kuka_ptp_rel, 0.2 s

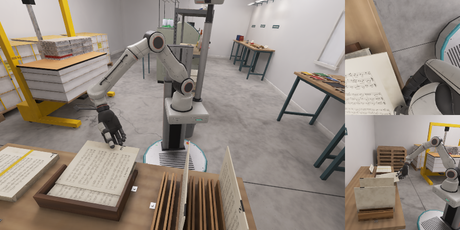R joints 67 33 99 -114 -74 -92, 480 -427 75, 89 39 -24, -27 2 -96, 0, tips 20 57 176, 28 75 178, 5 76 178, -18 70 172, -39 73 155. Torso joints 453. Camera 1087 -243 616, -85 15 -51, 14 99 5

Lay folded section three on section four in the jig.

PTP_REL {A1 0.54, A2 2.21, A3 1.04, A4 2.33, A5 2.34, A6 -5.67}
SET_thumb({thumb_x 0.2, thumb_y -1.0, thumb_z -0.7})
SET_ring({ring_x 0.5, ring_y -1.5, ring_z -0.8})
